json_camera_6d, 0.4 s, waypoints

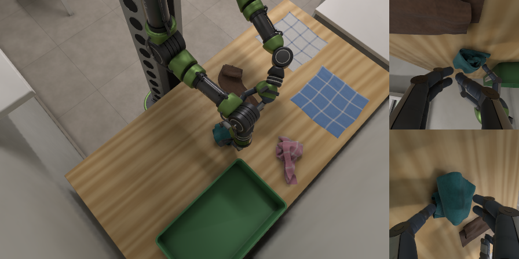R 140 18 962, -20 -3 98, -44 -89 -12, 69, tips 0 -44 145, 12 43 147, -12 43 147. L 194 -88 964, -72 52 47, 42 86 -30, 3, tips 0 11 146, 12 -10 146, -12 -10 147. Base. Camera 1750, 1 -33 -94
{"right": {"position": [0.140, 0.018, 0.962], "rotation": [-0.875, 0.456, -0.161, -0.441, -0.889, -0.121], "gripper": 0.069, "thumb": [0.000, -0.044, 0.145], "index": [0.012, 0.043, 0.147], "middle": [-0.012, 0.043, 0.147]}, "left": {"position": [0.194, -0.088, 0.964], "rotation": [0.553, 0.015, 0.833, 0.424, 0.856, -0.296], "gripper": 0.003, "thumb": [0.000, 0.011, 0.146], "index": [0.012, -0.010, 0.146], "middle": [-0.012, -0.010, 0.147]}, "base": [0.000, 0.000, 0.000]}

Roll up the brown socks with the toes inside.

{"right": {"position": [0.140, 0.011, 0.939], "rotation": [-0.875, 0.457, -0.162, -0.461, -0.887, -0.013], "gripper": 0.070, "thumb": [0.000, -0.043, 0.146], "index": [0.012, 0.043, 0.147], "middle": [-0.012, 0.043, 0.147]}, "left": {"position": [0.194, -0.088, 0.963], "rotation": [0.555, 0.017, 0.832, 0.423, 0.855, -0.299], "gripper": 0.004, "thumb": [0.000, 0.011, 0.146], "index": [0.012, -0.010, 0.146], "middle": [-0.012, -0.010, 0.147]}, "base": [0.000, 0.000, 0.000]}
